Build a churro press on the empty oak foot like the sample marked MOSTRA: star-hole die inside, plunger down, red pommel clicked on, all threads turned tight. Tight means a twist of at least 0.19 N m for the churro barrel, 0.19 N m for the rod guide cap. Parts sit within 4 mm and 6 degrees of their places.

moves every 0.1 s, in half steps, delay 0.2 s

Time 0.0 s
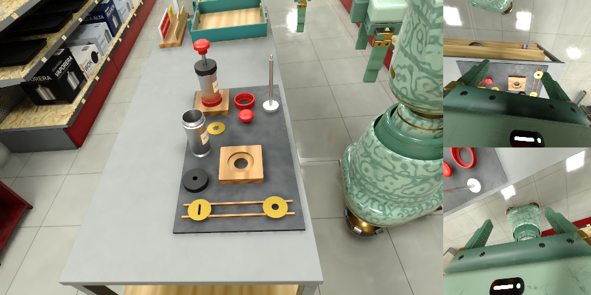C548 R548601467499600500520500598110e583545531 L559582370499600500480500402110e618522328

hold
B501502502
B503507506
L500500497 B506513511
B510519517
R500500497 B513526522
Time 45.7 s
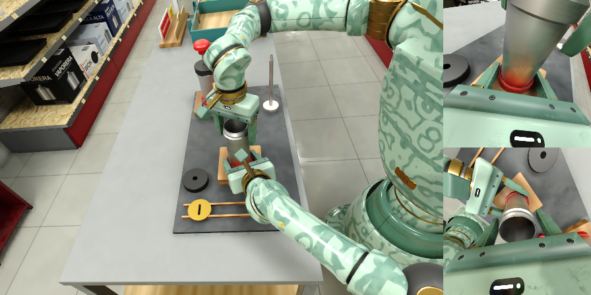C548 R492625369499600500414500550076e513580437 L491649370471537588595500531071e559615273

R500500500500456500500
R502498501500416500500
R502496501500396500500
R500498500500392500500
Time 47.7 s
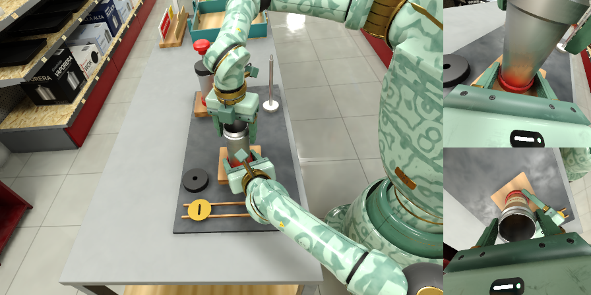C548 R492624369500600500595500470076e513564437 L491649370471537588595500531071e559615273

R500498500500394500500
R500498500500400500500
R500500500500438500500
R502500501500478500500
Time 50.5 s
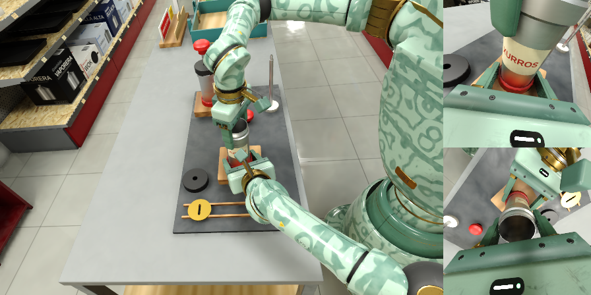C548 R492625369500600500443500418065e513572438 L491649370471537588595500531071e559615274

R498498499500608500500
R498498499500606500500
R498498499500606500500
R501498498500600500500
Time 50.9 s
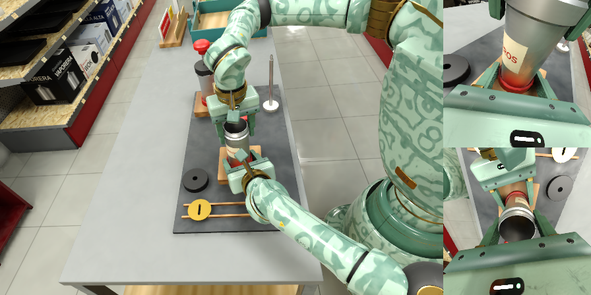C548 R492625369500600500401500485065e513576438 L491649370471537588595500531071e559615274

R501498498500562500500
R498498499500522500500
hold
hold
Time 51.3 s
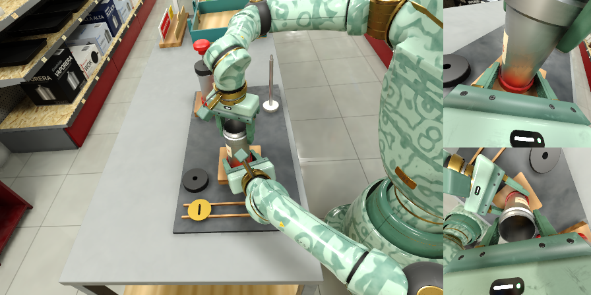C548 R492625369500600500413500549065e514580437 L491649370471537588595500531071e559615274

R500498500499500502512
hold
hold
hold
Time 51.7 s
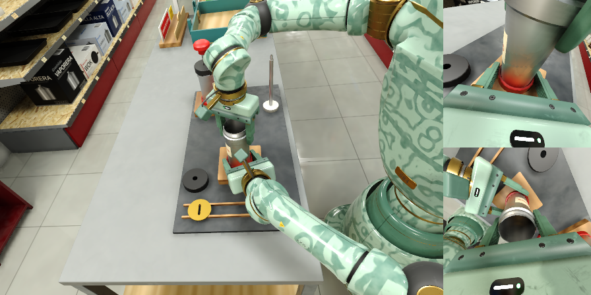C548 R492625369499600500414499551074e514581437 L491649370471537588595500531071e559615274

R501500498500492500500
R500500500500454500500
R500500500500414500500
R502500501501396498500
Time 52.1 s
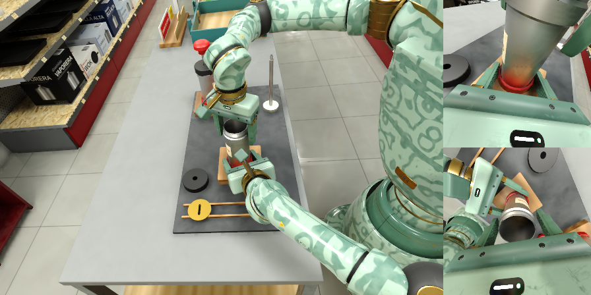C548 R492625369499600500413499549077e514580437 L491649370471537588595500531071e559615274

R502500501501392498500
R500498500498392499500
R500498500498394499500
R500500500500394500500
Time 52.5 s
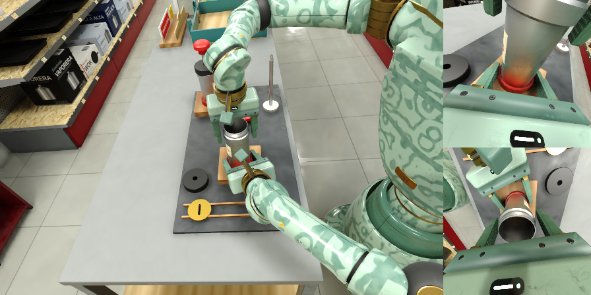C548 R492625369500600500402500479077e513576437 L491649370471537588595500531071e559615274

R500500500499392502500
R500498500499392502500
R500498503500394500500
R502500501500394500500
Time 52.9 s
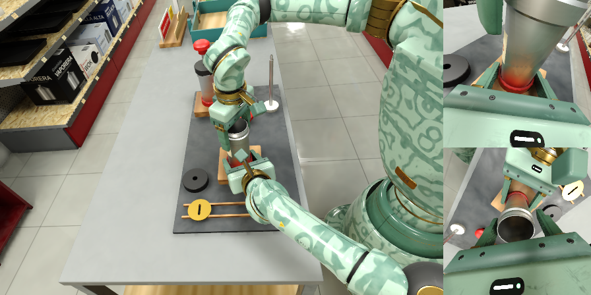C548 R492625369500600500448500415077e513572438 L491649370471537588595500531071e559615274

R500500500500392500500
R500498500500392500500
R500498500498394499500
R500498500498394499500
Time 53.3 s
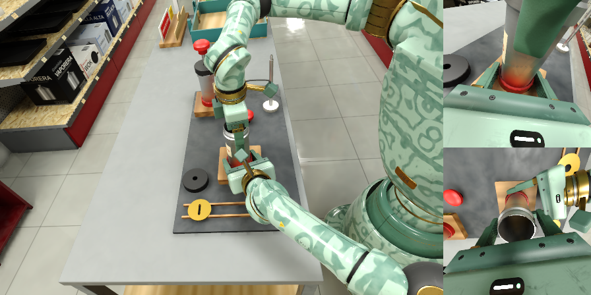C548 R492625369499600500525500403077e513568438 L491649370471537588595500531071e559615274

R502500501500392500500
R500500500500392500500
R500498500500392500500
R500498500500394500500
